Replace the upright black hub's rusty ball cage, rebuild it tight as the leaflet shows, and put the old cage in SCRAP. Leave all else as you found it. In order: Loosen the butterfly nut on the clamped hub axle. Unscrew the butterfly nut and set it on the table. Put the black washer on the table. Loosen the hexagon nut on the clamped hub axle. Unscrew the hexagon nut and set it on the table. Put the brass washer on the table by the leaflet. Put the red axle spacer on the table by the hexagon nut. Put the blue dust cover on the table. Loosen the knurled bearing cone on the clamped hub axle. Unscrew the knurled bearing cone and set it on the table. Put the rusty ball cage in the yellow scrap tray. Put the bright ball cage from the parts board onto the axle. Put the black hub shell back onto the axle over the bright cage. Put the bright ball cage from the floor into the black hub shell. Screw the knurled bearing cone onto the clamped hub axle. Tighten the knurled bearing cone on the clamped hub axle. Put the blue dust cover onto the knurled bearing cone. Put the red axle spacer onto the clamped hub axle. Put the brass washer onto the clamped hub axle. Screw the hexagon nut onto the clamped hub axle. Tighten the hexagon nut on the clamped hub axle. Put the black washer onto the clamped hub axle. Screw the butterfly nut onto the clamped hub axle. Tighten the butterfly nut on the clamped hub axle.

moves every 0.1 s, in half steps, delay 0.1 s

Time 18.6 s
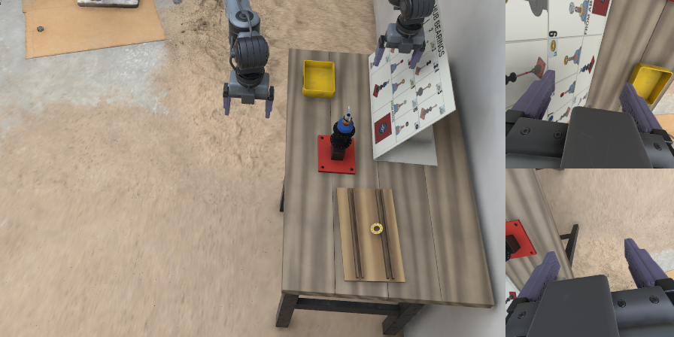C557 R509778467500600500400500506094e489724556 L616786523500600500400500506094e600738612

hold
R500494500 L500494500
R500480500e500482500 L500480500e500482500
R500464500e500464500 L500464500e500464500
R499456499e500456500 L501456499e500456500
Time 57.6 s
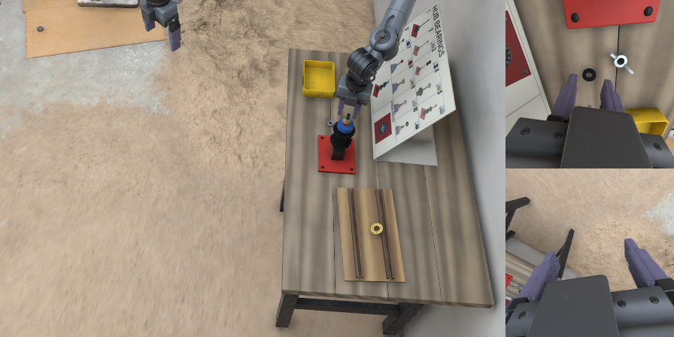C557 R450767521500600500428500570094e493713601 L587822506500600500405500531036e629724573

L494398476
L490400466
L486406456
L482416443
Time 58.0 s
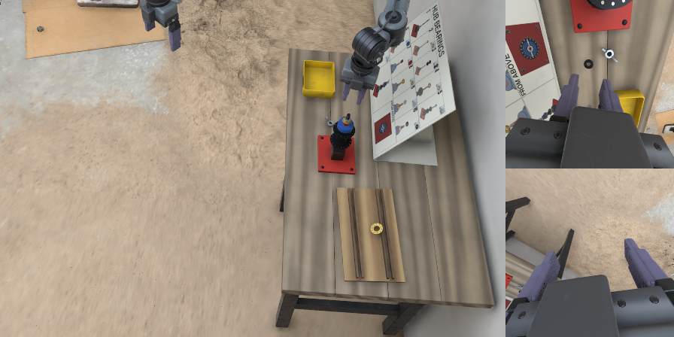C557 R450767522500600500428500570094e493713601 L586800501500600500405500531032e619725580

L479430434
L480448431
L483468444501510499500
L490484463499530499500
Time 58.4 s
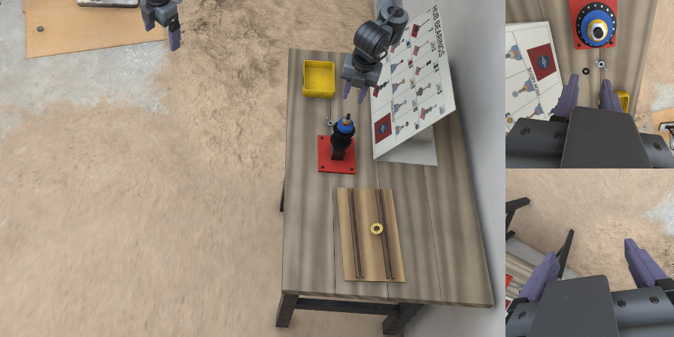C557 R450767521500600500428500570094e493713601 L581784486500600500405500532032e600728570

L494492479499552499500
L496496487500576500500
L496498487500588500500
L496498490500592500500
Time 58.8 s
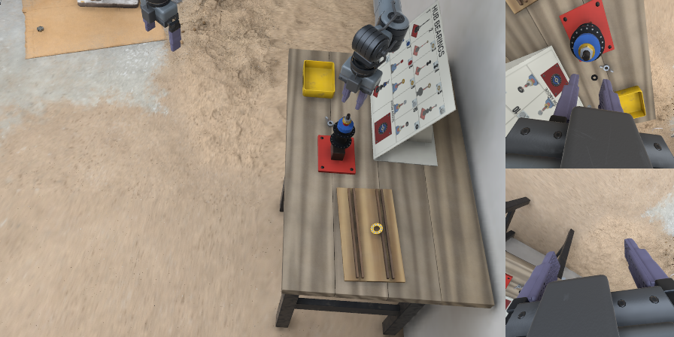C557 R450767521500600500428500570094e493713601 L580782482500600500423500564032e598728566

L499498493500592500500
L496498493500594500500e470496474
L497498491500592500500e475496474
L496498490500592500500e491498484
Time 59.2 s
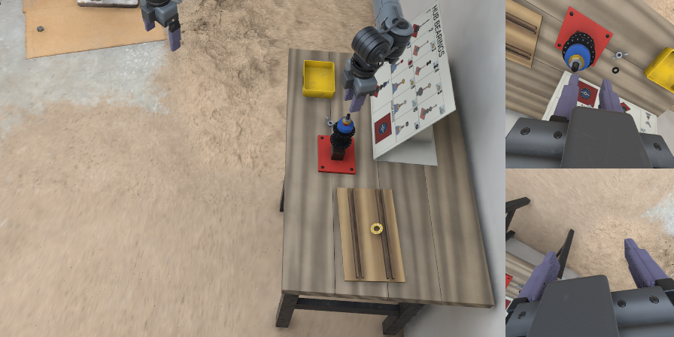C557 R450767522500600500428500570094e493713601 L579782480500600500492500600032e591727560

L499500493501592499500e496500490
L499500493500592500500e497502491
L496498490500594500500e500500492
L497498491500594500500e503500492
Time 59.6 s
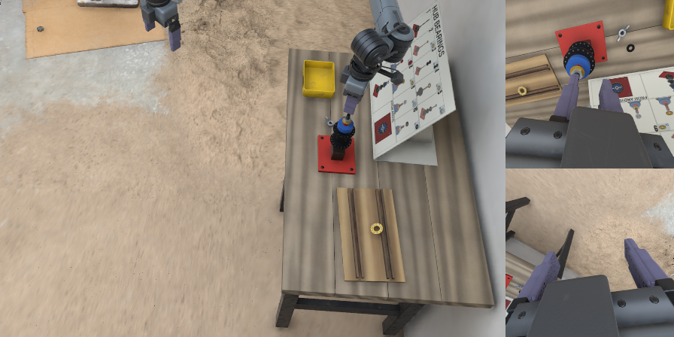C557 R450767521500600500428500570094e493713601 L579782478500600500558500581032e591728558

L497500491500592500500e502500493
L497500491500592500500e500500492
L497500491500594500500e498500489
L498498489500594500500e500500489
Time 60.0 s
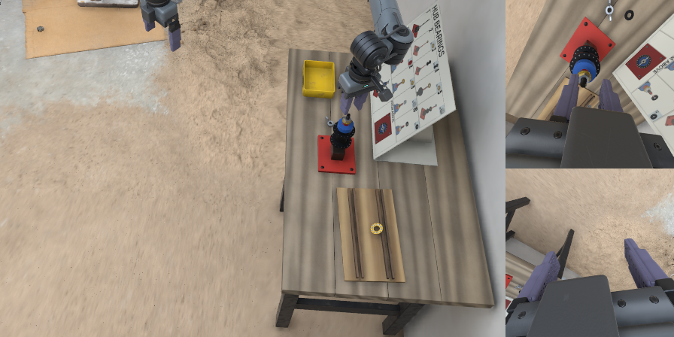C557 R450767521500600500428500570094e493713601 L578782476500600500594500533032e591728556

L498498489500590500500e502500490
L496500490500586500500e500498489
L496500493500564500500e500500492
L500500497499530501500e501500499
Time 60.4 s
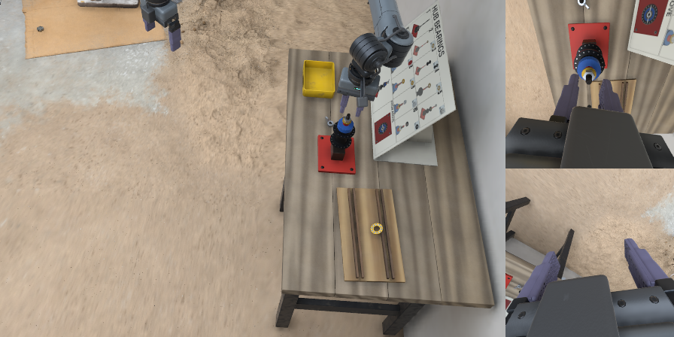C557 R450767521500600500428500570094e493713601 L578781474500600500594500466032e591727554

hold
L500500500500500500500
hold
L500500500
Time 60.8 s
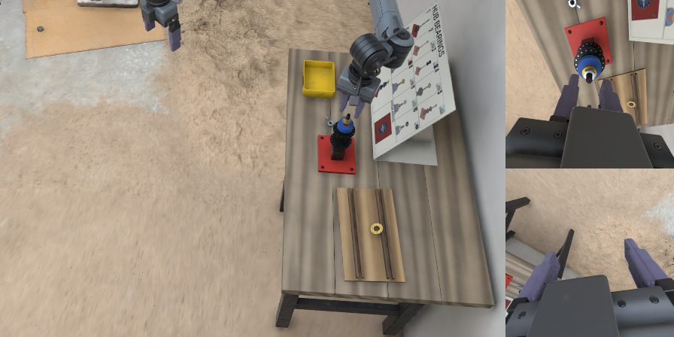C557 R450767521500600500428500570094e493713601 L578781474500600500588500453032e591727553

L501508501500504500500
L500520500500510500500
L500528500500512500500
L499530499500510500500
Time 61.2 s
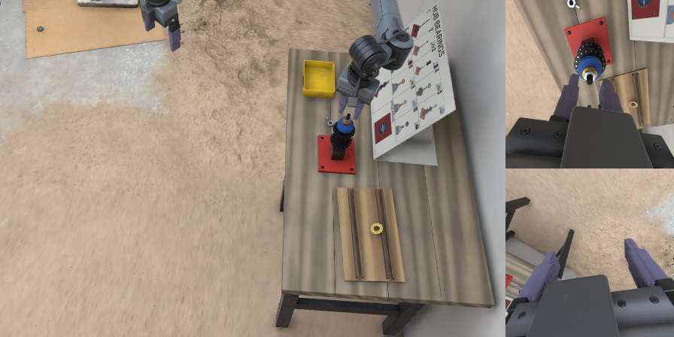C557 R450767521500600500428500570094e493713601 L578784474500600500586500449032e595728552

L500528500500508500500
L500520500
L500512500
hold
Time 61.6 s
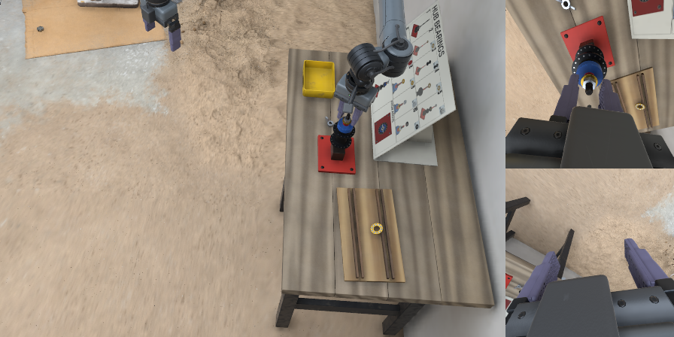C557 R450767521500600500428500570094e493713601 L578789473500600500584500445032e601728550

hold
L500500500500500500469
hold
hold
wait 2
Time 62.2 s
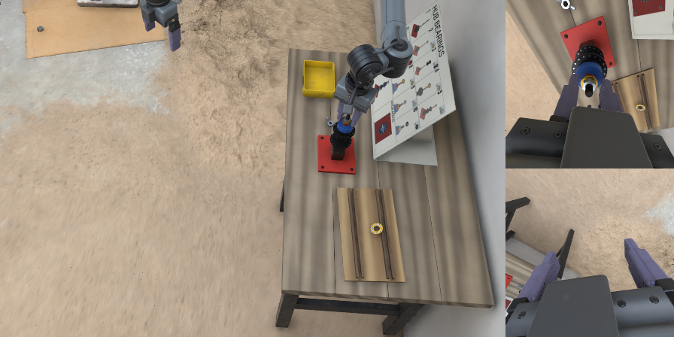C557 R450767521500600500428500570094e493713601 L578790473500600500584500445031e602728550

hold
L500500500
hold
L500500500500492500500
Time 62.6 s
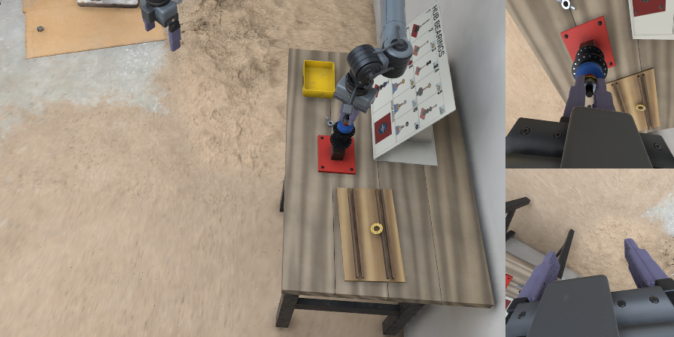C557 R450767521500600500428500570094e493713601 L578790474500600500584500445016e602728550

L500500500500456500500
L500500500500416500500
L500500500500396500500
L500500500500394500500
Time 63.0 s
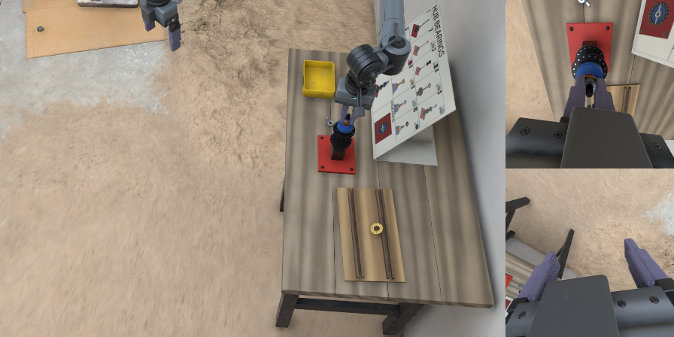C557 R450767522500600500428500570094e493713601 L578790474500600500600500495016e603729553

L500500500500394500500
L500500500499394501500
L500500500499396501500
L500500500500396500500
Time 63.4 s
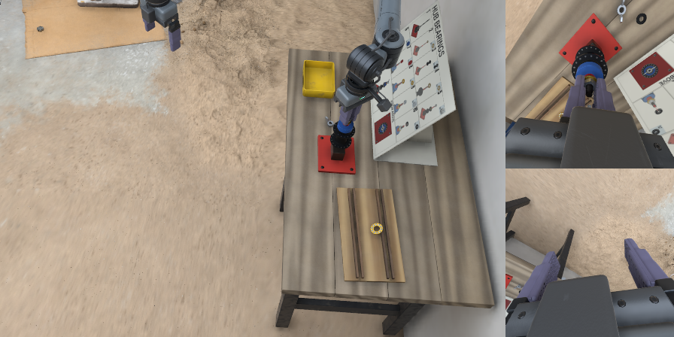C557 R450767521500600500428500570094e493713601 L578790474500600500579500561016e603729557

L500500500500394500500
L500500500500394500500
L500500500500396500500
L500500500500396500500
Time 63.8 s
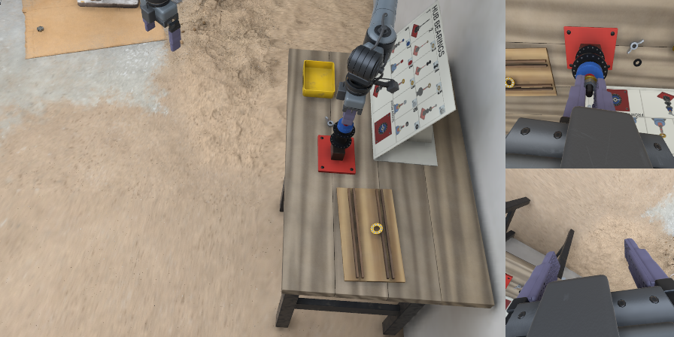C557 R450767521500600500428500570094e493713601 L578790474500600500511500599016e605729559

L500500500500394500500
L500500500500396500500
L500500500500396500500
L499500499500394500500
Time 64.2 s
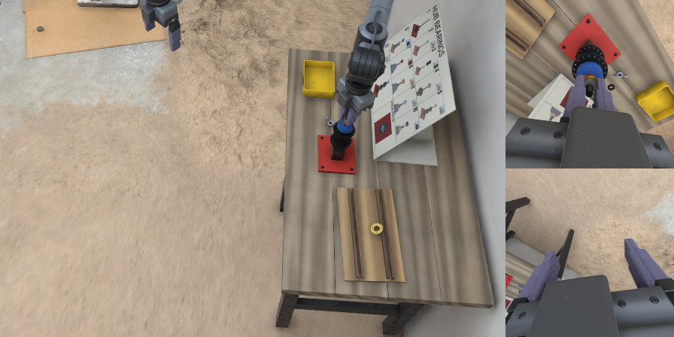C557 R450767521500600500428500570094e493713601 L578790474500600500437500578016e605729560

L499500499500394500500
L499500499500394500500
L500500500500396500500
L500500500500396500500
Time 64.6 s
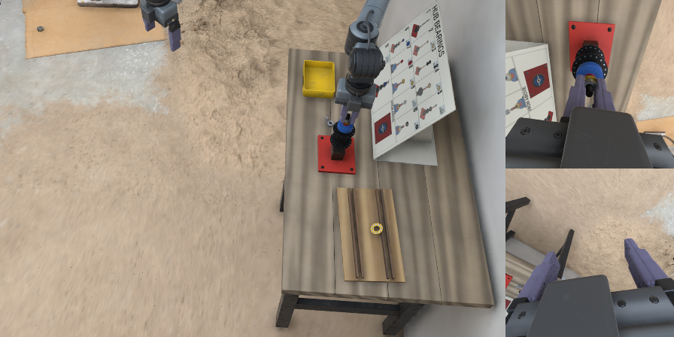C557 R450767521500600500428500570094e493713601 L578790474500600500400500508016e606729558

L500500500500396500500
L500500500500396500500e491500476
L500500500500394500500
L500500500500394500500
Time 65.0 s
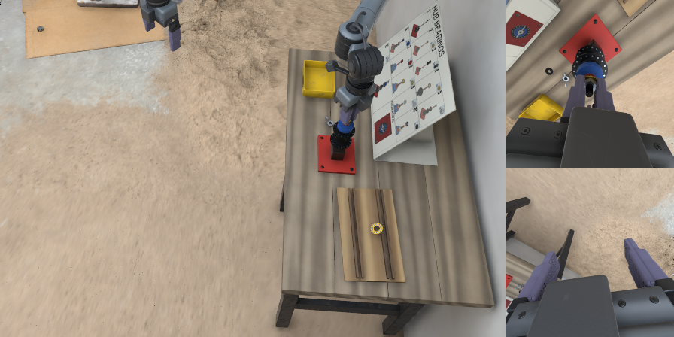C557 R450767521500600500428500570094e493713601 L578790474500600500424500435016e605729554

L500500500500394500500
L500500500500396500500e491498484
L500500500500396500500e496498493
L500500500500396500500e499500499
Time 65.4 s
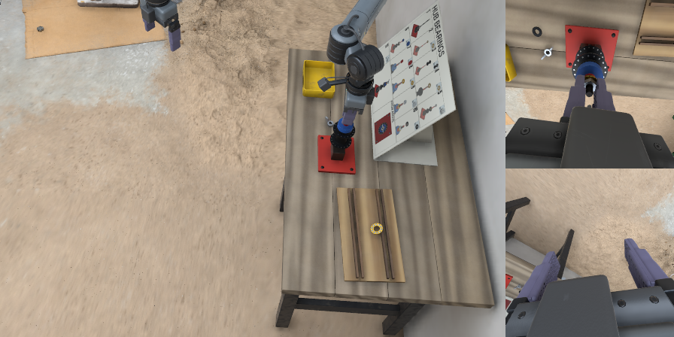C557 R450767521500600500428500570094e493713601 L578790474500600500495500400016e603728550

L500500500500394500500e500500500
L500500500500394500500e500500500
L500500500500394500500e501500501
L500500500500394500500e501500499
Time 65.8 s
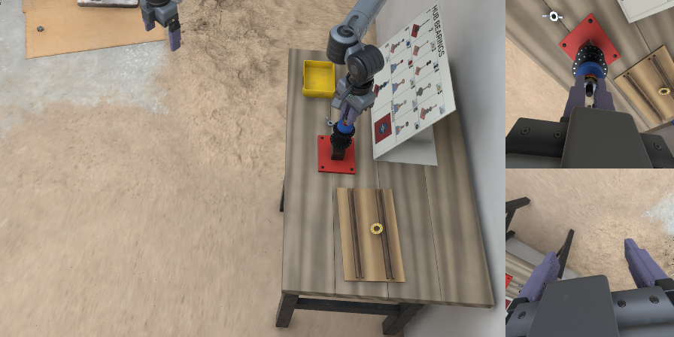C557 R450767521500600500428500570094e493713601 L578790474500600500575500434016e602728550

L500500500500394500500e503500500
L500500500500402500500e500498500
L500500500500440500500
L500500500500478500500
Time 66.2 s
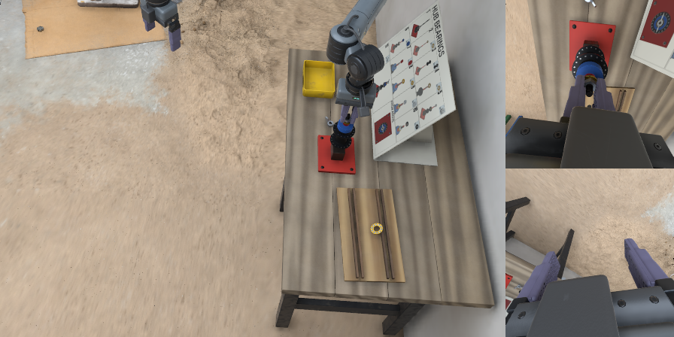C557 R450767521500600500428500570094e493713601 L578789474500600500600500491016e602728550

hold
hold
L500500500500500500512
hold
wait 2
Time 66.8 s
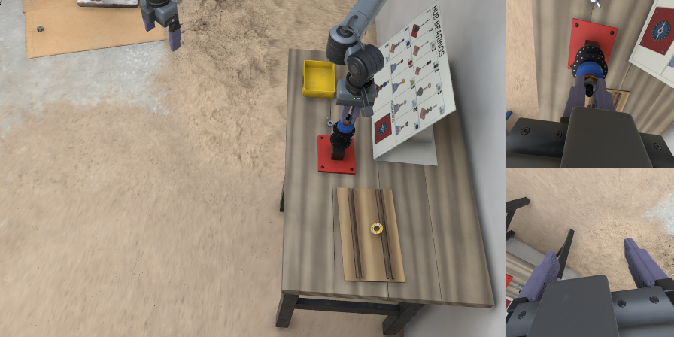C557 R450767521500600500428500570094e493713601 L578789474500600500600500496016e602728549

hold
hold
L500500500500526500500
L500500500500568500500
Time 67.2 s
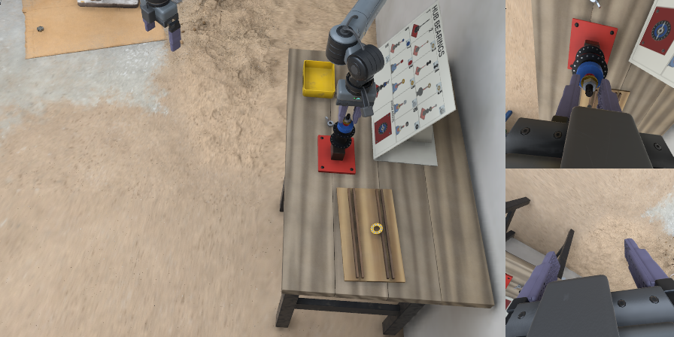C557 R450767521500600500428500570094e493713601 L578789473500600500600500493028e602728549

L500500500500596500500
L500500500500606500500
L500500500500608500500
L500500500500608500500
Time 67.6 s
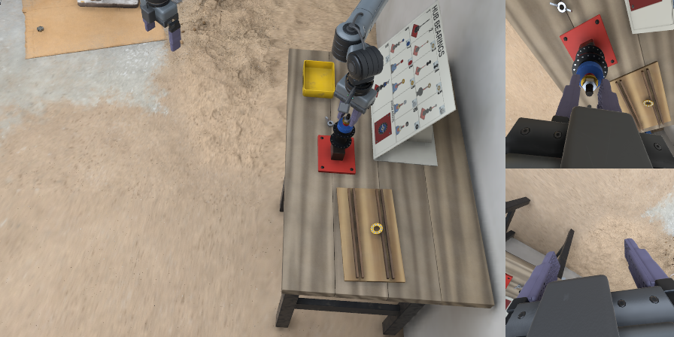C557 R450767521500600500428500570094e493713601 L577790473500600500570500429028e604729553

L501500499499606501500
L500500500499606501500
L500500500500606500500
L500498500500606500500
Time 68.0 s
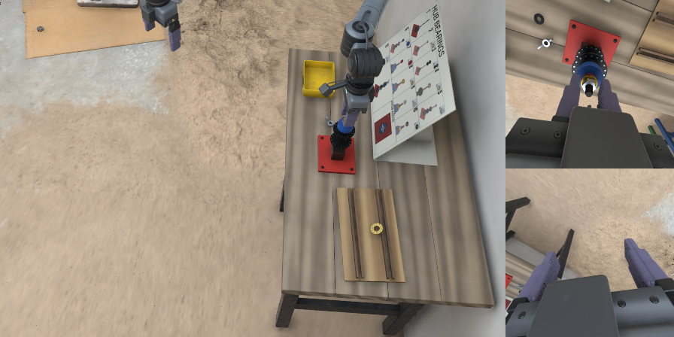C557 R450767522500600500428500570094e493713601 L577790474500600500496500400028e605729557

L500498500500606500500
L501500501500608500500
L500502500500606500500
L500500500500606500500
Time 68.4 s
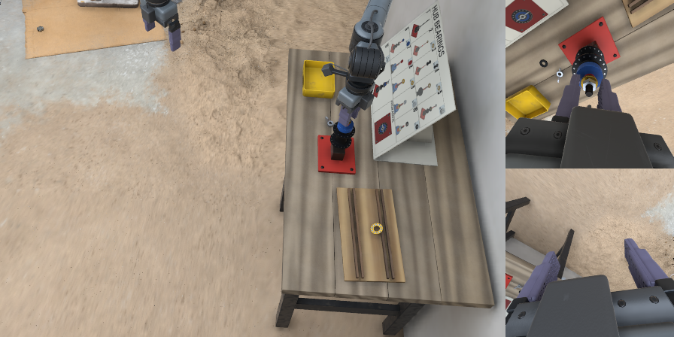C557 R450767521500600500428500570094e493713601 L578789473500600500418500442028e606729559

L500500500501606501500
L500500500501606501500
L499500499500606500500
L500500500500608500500
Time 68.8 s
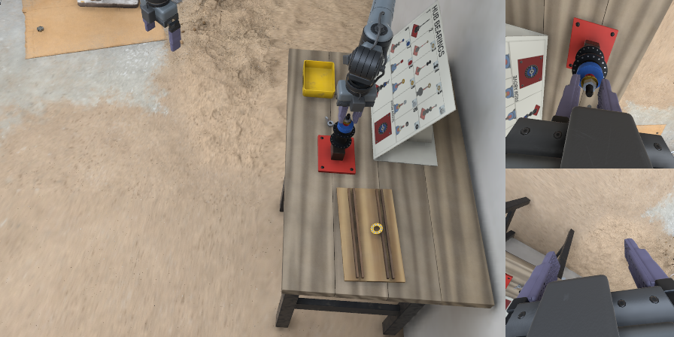C557 R450767521500600500428500570094e493713601 L578789473500600500400500509028e605729560

L500500500500606500500
L499500501500606500500
L500500500500606500500
L500500500500608500500e491498476
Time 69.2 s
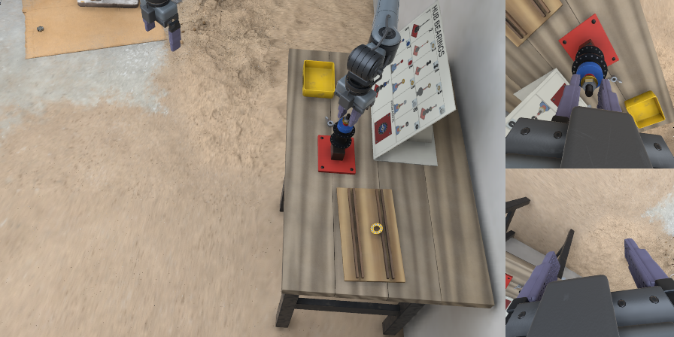C557 R450767521500600500428500570094e493713601 L577789474500600500438500579028e604729558

L500500500500608500500
L500498497500606500500
L500500500500606500500
L499500501500606500500
